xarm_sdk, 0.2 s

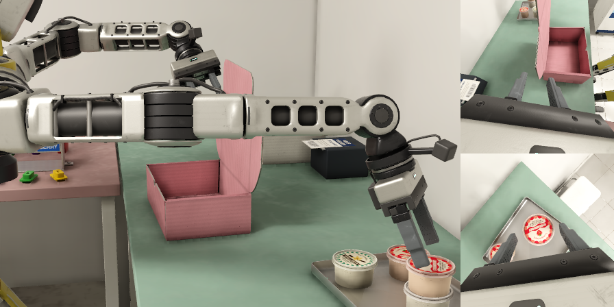R 629 -534 108, 31 -29 -91, -67 -74 0, 86. L 525 197 203, 12 -78 -62, -96 7 -27, 41. Base. Camera 31 -1383 519, 31 91 -26, 95 -33 0
right.set_servo_cartesian([628.9, -534.2, 108.0, 179.7, -24.9, -41.9])
right.set_gripper_position(662)
left.set_servo_cartesian([525.4, 196.5, 203.0, -156.0, -47.6, -112.6])
left.set_gripper_position(316)
base.move(0.0, 0.0, 0.0)

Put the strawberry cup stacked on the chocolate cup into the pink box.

right.set_servo_cartesian([634.1, -539.9, 85.6, 179.7, -25.0, -41.9])
left.set_servo_cartesian([525.2, 196.9, 202.7, -156.0, -47.7, -112.4])
base.move(-0.1, 0.0, 0.0)
